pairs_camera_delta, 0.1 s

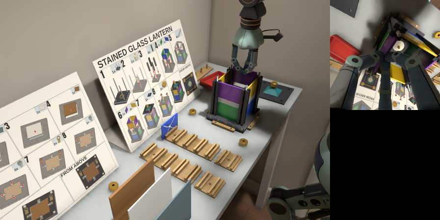R 267 -136 944, 6 79 60, -61 51 -61, 0, tips 0 -11 147, 6 4 146, -5 4 146. Base. Camera 1396, -3 -81 -58

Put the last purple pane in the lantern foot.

position x=+0 y=+11 z=+8 rotation rx=+0.1 ry=-0.1 rz=+0.1 grip=+3 thumb thumb_x=+0 thumb_y=+15 thumb_z=-8 index index_x=-16 index_y=-10 index_z=-11 middle middle_x=+15 middle_y=-10 middle_z=-12 | base forward=+0 left=+0 turn_left=+0.0
